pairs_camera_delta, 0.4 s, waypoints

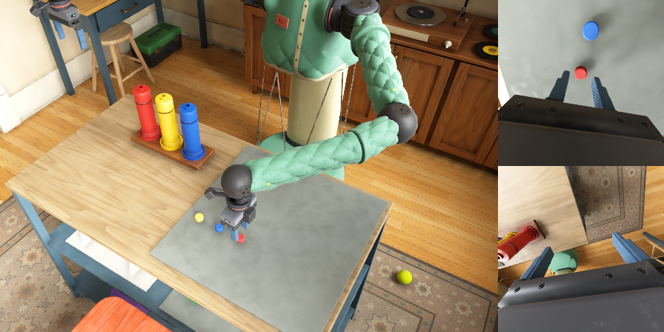R -614 -437 1511, 1 71 71, -80 -42 43, 110. L -27 187 1257, 1 71 71, 54 -59 59, 42. Base. Camera 1080, -1 -71 -71

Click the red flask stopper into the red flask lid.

R: position x=+0 y=+0 z=+0 rotation rx=+0.0 ry=-0.1 rz=+0.1 | L: position x=+0 y=+21 z=+20 rotation rx=-0.1 ry=-0.7 rz=-0.6 | base forward=+0 left=+0 turn_left=+0.0
